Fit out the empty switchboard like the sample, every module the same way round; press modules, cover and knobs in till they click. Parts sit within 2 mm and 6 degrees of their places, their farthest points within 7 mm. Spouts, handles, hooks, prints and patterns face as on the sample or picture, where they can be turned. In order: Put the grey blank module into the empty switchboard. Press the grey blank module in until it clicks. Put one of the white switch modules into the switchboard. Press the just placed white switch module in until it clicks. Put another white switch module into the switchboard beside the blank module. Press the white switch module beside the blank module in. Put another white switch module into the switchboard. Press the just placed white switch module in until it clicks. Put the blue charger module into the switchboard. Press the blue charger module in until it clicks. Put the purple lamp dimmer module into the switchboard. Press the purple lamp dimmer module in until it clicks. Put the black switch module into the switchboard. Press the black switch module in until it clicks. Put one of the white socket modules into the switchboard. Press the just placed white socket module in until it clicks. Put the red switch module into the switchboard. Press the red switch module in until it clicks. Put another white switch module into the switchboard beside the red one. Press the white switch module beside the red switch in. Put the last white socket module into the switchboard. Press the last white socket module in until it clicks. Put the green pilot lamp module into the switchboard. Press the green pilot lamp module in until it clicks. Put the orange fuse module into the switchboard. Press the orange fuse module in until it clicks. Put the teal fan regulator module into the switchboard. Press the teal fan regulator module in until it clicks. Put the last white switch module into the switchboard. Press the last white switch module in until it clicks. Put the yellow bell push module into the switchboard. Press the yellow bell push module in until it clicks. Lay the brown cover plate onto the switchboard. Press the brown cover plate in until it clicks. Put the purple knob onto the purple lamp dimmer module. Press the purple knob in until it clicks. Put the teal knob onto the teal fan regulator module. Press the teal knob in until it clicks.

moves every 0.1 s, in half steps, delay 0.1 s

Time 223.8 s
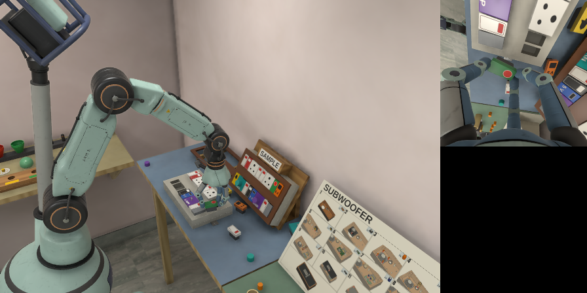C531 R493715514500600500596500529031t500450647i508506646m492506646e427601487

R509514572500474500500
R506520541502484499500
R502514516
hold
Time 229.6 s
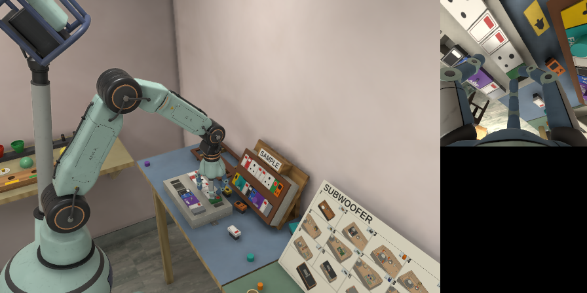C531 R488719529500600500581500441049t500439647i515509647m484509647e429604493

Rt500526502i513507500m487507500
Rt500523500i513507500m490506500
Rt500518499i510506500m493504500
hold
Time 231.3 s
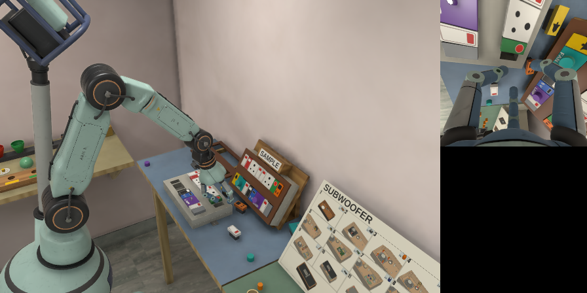C531 R497717519529595508590470531050t500481647i536521647m468519647e421598486

R539520500506460487500
R537522500506462489500
R530526499505470491500
R517534500502482495500
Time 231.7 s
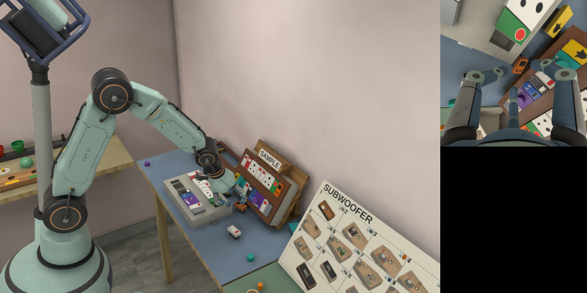C531 R506720519533592522573461556050t500481647i536521647m468519647e427601485

R509530501500490496500
R503516501
R500504500
hold
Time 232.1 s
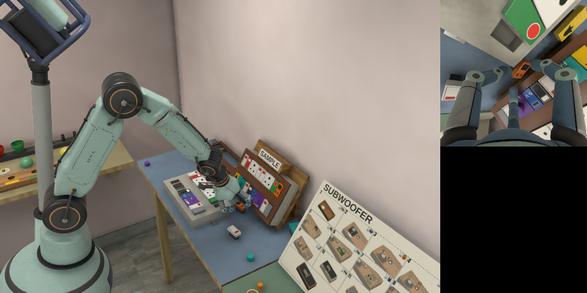C531 R509726519533591526567458562050t500481647i536521647m467519647e432604486

hold
R501512504500498500500
R503522507503496501500
R504526509
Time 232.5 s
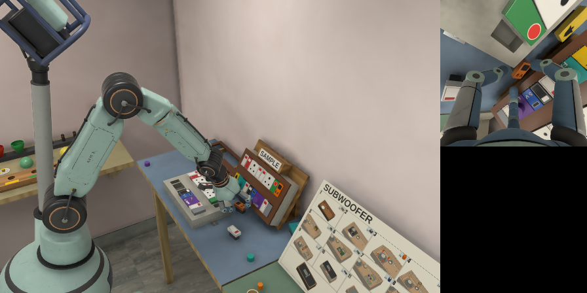C531 R509727519533591526566458562050t500481647i536521647m467519647e433604486

R502524506500500500500
R501516504
hold
R500500500
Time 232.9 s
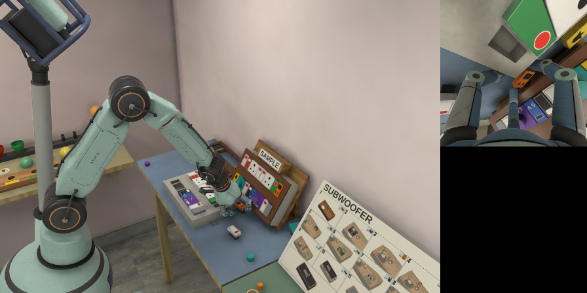C531 R509732521532591527566458562050t500481647i536521647m467519647e436607487

hold
Ri494496500m506496500
hold
hold
hold
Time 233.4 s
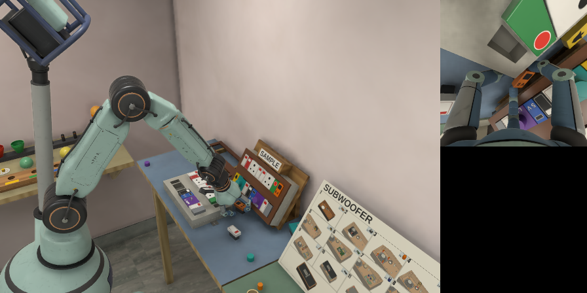C531 R509732521533591527566458562043t500481647i531518647m472516647e436607487

Ri496499500m503499500
Ri495499499m505499499
Ri493499499m506499499
Ri493499498m507499498
Ri492498498m508499498
Ri491498497m509499497
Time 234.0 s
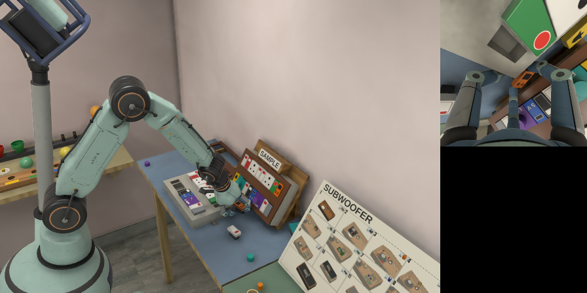C531 R509732521533591527566458562041t500481647i530517647m473515647e436607487

hold
hold
R502496488500502500500
R504494479500506500500
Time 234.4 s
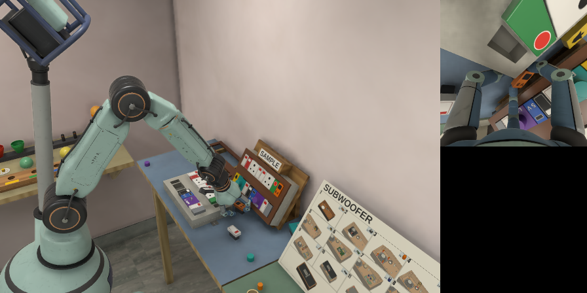C531 R509732521532591527566458562040t500481647i530517646m473515646e436607487

R505496470500510500500
R506498465500512500500
R506498465500514500500
R504500466500514500500
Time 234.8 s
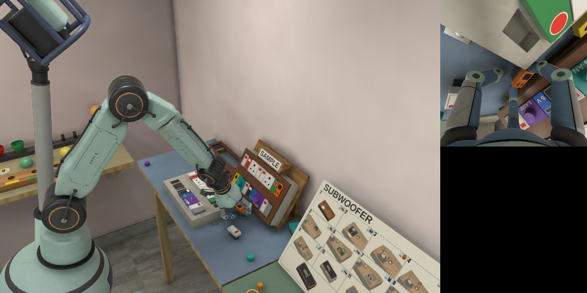C531 R510731515534591525570458558040t500481647i530517646m473515646e436606486

R503504471500512500500
R503506475498510501500
R500504485498506501500
R500502496
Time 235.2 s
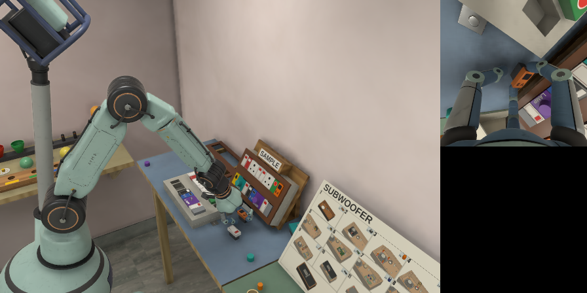C531 R511731508536591522575458551040t500481647i530517646m473515646e436606484

hold
hold
Ri506503500m494503500
Ri510506500m490506500
Ri513508500m486508500
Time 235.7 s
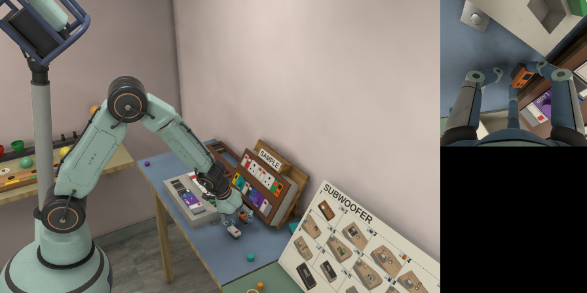C531 R511732508536591521575458551041t500481647i531517646m472515646e436606484

Ri506504500m494504500
Ri499500500m501500500
Ri496497500m505498500
Ri496498500m505498500
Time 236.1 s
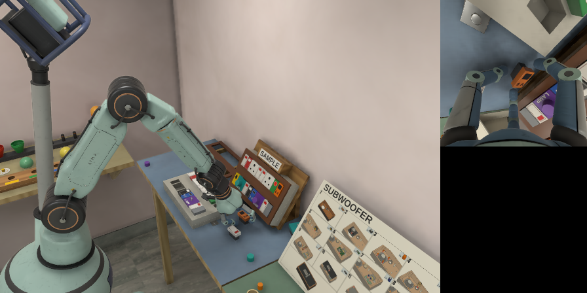C531 R511732508536591521575458551056t500481647i540523646m463521647e436606484

hold
hold
hold
R500496500
R500490500
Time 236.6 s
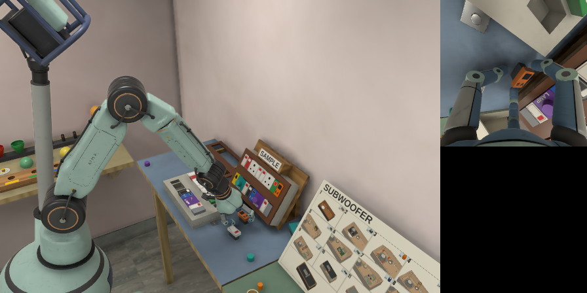C531 R511732508536591521575458551050t500481647i536521646m467519647e435606484

R500482500
R498476501500498500500
R495466498498488501500
R488458498493472505500
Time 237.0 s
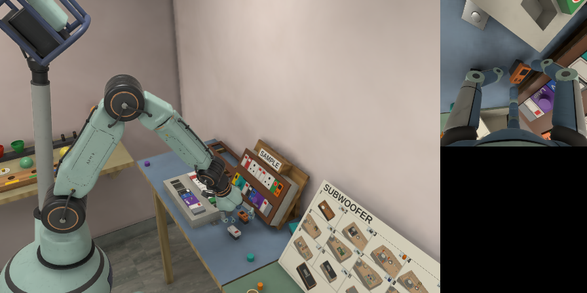C531 R511728508536591521575458551050t500481647i536521646m467519647e433604483

R477470496486446508500
R471484497480424508500
R477494501474414506500
R485498506473412502500
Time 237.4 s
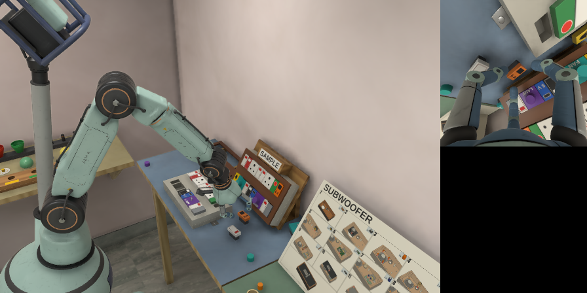C531 R507722507524594523552467579050t500481647i536521646m467519647e430602482

R500500517472410500500
R515500526474410495500
R526502533477414490500
R530504533480420487500
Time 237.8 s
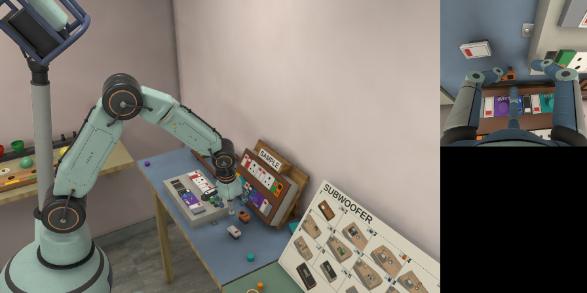C531 R506722510511598515490486599050t500481647i536521646m467519647e433604484

R526508526487440488500
R518512519493460492500
R510508509496480495500
hold
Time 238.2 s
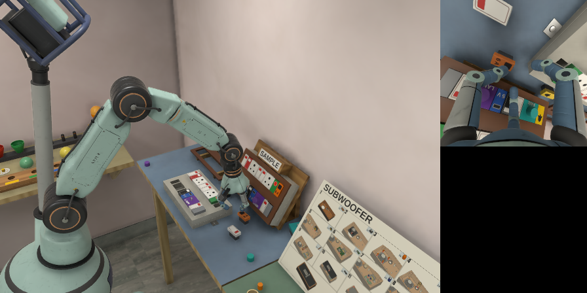C531 R511723516513599509445499584050t500481647i536521646m467519647e437608488

hold
hold
Rt500488500i491495500m508495500
Rt500477501i489493502m512493501
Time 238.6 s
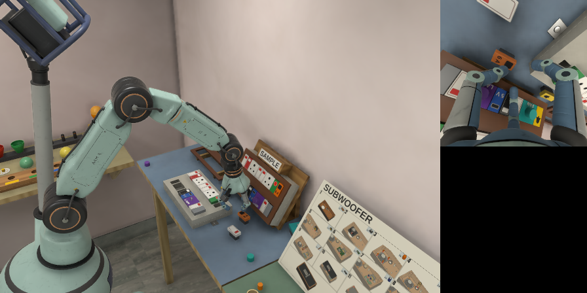C531 R512723516514599509443501582050t500481647i536521646m467519647e437608489

Rt500473502i489493502m512493501
Rt500472500i488493501m512493500
Rt500478498i488493498m508495499
hold
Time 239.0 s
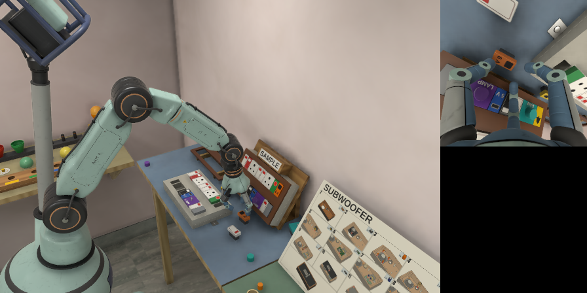C531 R512723516514599509443500582051t500452649i524514648m480512648e437608489

hold
hold
hold
R498514501
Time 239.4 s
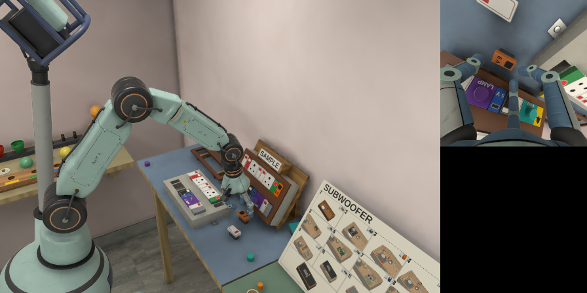C531 R512723516514599509443500582049t500438646i516509646m485509647e437608489

R497526499501500502500i499500500
R499530498
R500526500
R500516500
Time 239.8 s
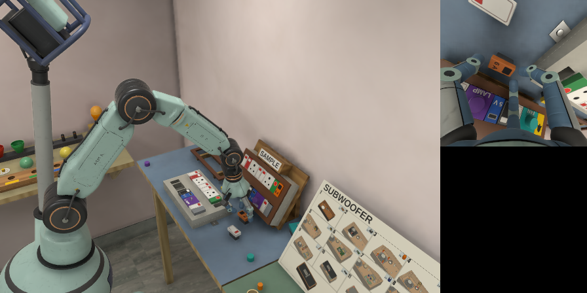C531 R511729516513599509443500582049t500438646i515509646m485509647e439610489

hold
hold
hold
Rt500513500i494496500m507496500
hold
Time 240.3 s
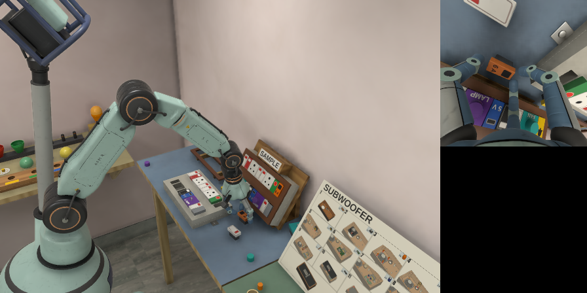C531 R511730516513599509443500582048t500438646i515509646m485509647e440611489

hold
Rt500505500i497498500
Rt500507500i495497499m504497498
Rt500510500i493495499m506495497
Rt500512500i492494498m507494497
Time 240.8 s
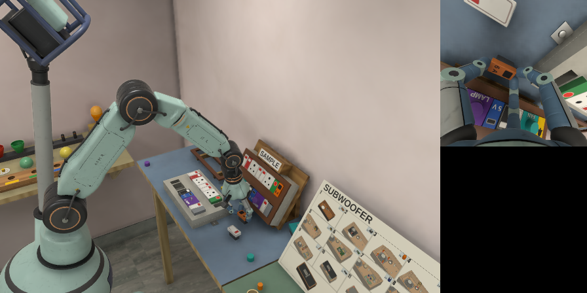C531 R511730516513599509443500582034t500449647i510507647m490507648e440611489

Rt500513499i492492496m508492495
Rt500514498i493491494m508491494
Rt500515497i495491493m508490493
hold
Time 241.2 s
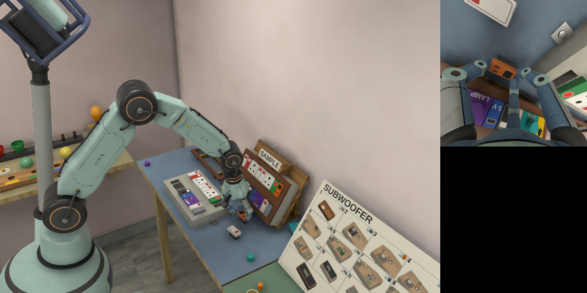C531 R511730516513599509443500582031t500450647i508506648m491506647e440611489

hold
R500482500
R498462501500504500500t500503500i500499501m499499501
R491442506500528500500t500504500m498498501
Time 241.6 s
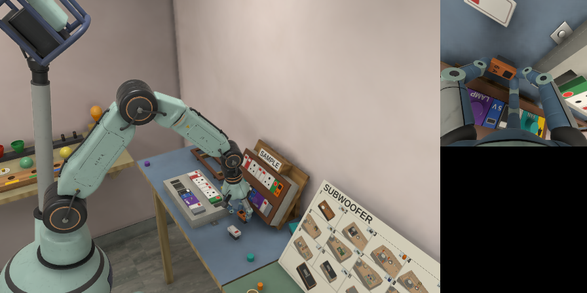C531 R511729516513599509443500582031t500450647i509505646m492506646e440610489

R484434513500554500500t500506500i499498501m497497501
R479448517498574501500t500509500i498496499m498495500
R475470519498588501500t500511500i497494498m500494499
R476488520500592500500t500512499i497493496m502493497
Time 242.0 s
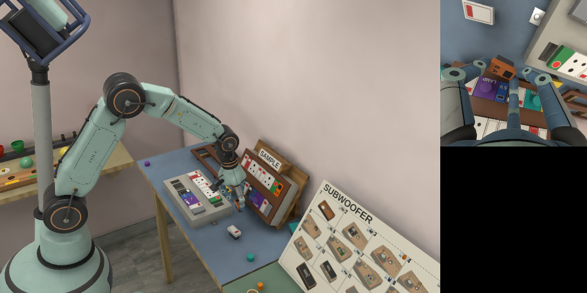C531 R508716518515599504476500597033t500449647i509507648m490506648e432605489

R474496521500594500500
R475500519500594500500
R475502519500594500500t500503499i501498499m503498498
R477504518500588500500t500504498i502497499m504497498
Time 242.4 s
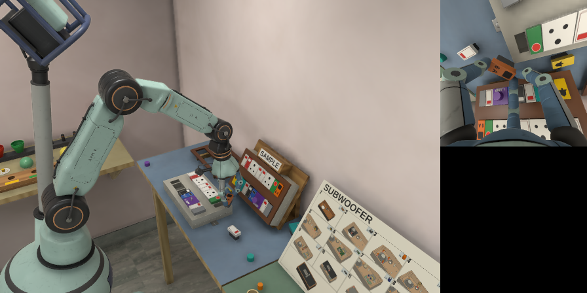C531 R503715522514599493543500590032t500450647i508506647m490506647e430604492

R479508517500578500500t500506498i502495499m505496497
R485514512500556500500t500509498i500494499m505495497
R491518506500534500500t500511499i498494499m504494497
R496512501502514499500t500513500i496494499m502493498
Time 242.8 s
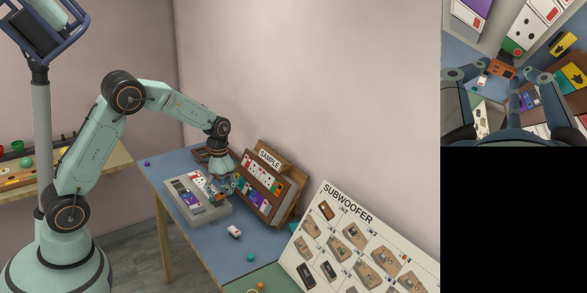C531 R498716525509599486584500554033t500449646i511505647m493506646e431606495

hold
hold
hold
hold
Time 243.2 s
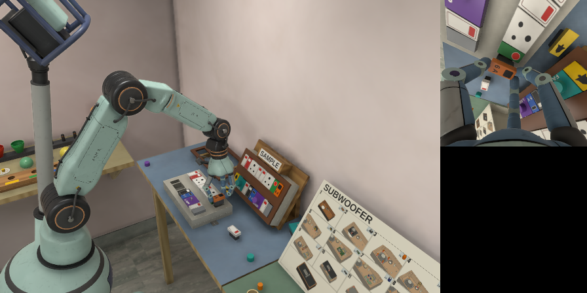C531 R498718525508599487587499548032t500450647i510506648m492506647e432606496

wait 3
R500500500500502500500
hold
R502502499503504503500
R502506499509506505500
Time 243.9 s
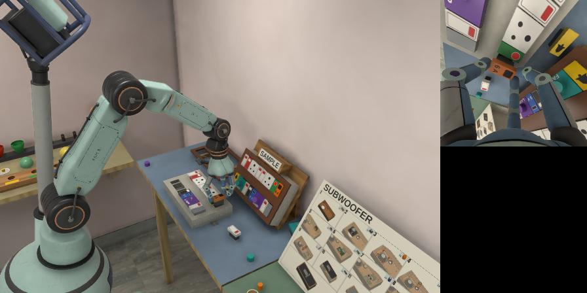C531 R498718525508599487588499548032t500450647i510506648m492506647e432606496

R502508499508504503500
R502510499
R500508500
R500508500
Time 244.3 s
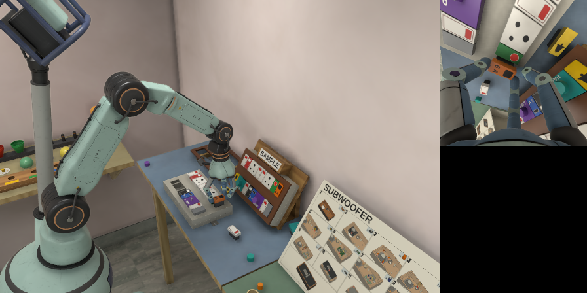C531 R498720525506599491589499545032t500450647i510506648m492506647e433607495

hold
hold
hold
R501516497502500499500
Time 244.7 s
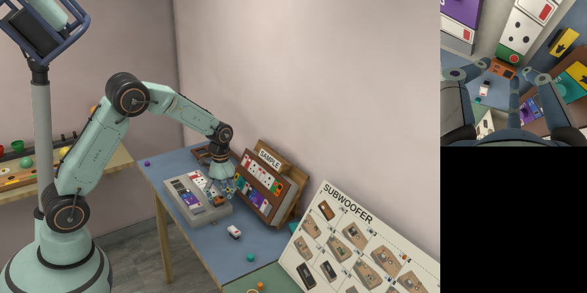C531 R498721525506599491589499545032t500450647i510506648m492506647e433607495

R501528497
R499516498t500502500i498499498m499498500
R500504500t500504500i498499497m498497500
R498500501t500505500i498498496m498496500
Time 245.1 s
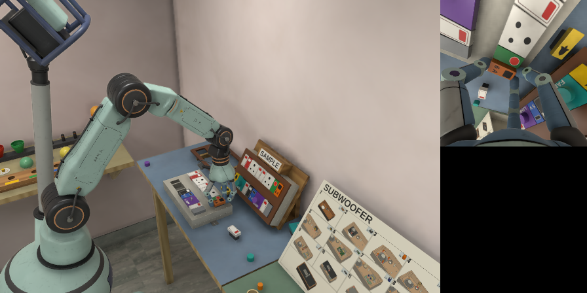C531 R498723525506599491589499545033t500449647i509506648m492506647e434608496

Rt500508499i497496495m498494499
R500500500t500510499i497495496m498493499
Rt500512498i497494498m499492498
Rt500495500i505500498m493498499
Rt500485500i511504499m488500499
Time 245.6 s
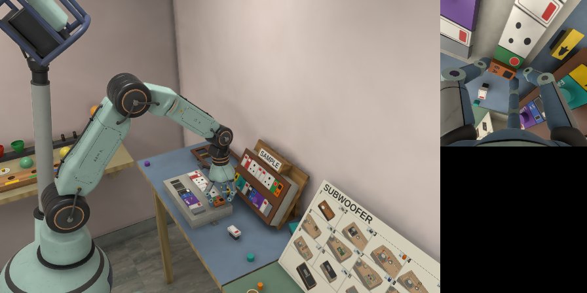C531 R498723525506599491589499545032t500450647i508506645m491506647e434608496

Rt500478498m488501499
Ri510506500m488505500
Rt500499500i501502501m499504501
Rt500507501i497500502m504502501
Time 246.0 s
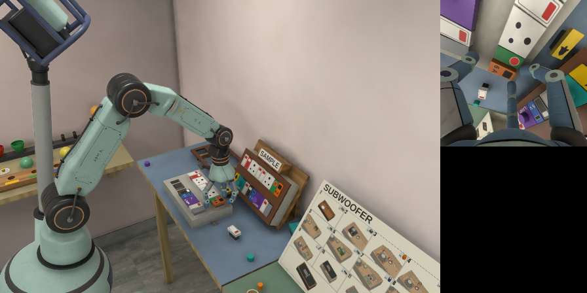C531 R498723525506599492589498545062t500429645i519511644m478508646e434608496

Rt500509502i496498503m507500501
Rt500505501i497498502m505499500
hold
Rt500501500
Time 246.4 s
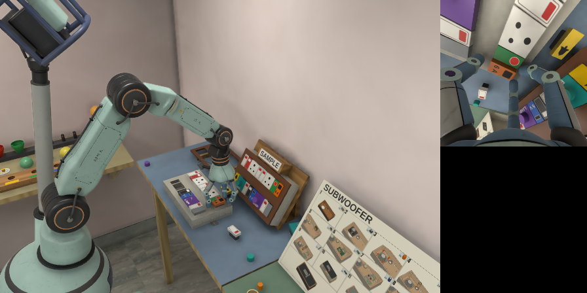C531 R498723525506599492589498545050t500438647i516509647m484509647e434608496

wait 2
R500480500503486503500
R500462500507464506500
R493466492507432508500
R485480484507402508500
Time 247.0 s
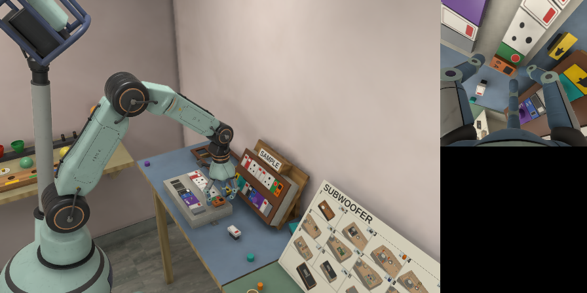C531 R498718525505600496579499561049t500439647i515509647m485509647e431605493

R479494480506390509500
R480502482503392507500
R486512486501412504500
R493520492501440502500
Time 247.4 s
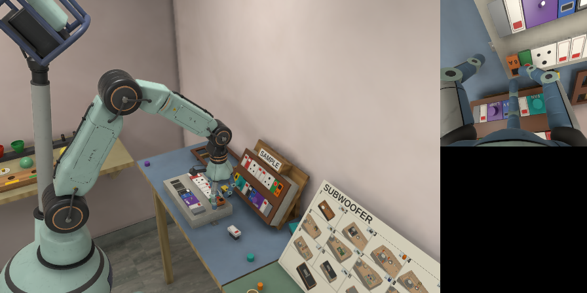C531 R494717522501600501522499598049t500439647i515509647m485509647e430604490

R497530497501468502500
R500538500
R500540500i499500500
R499546498i500502502m496502504
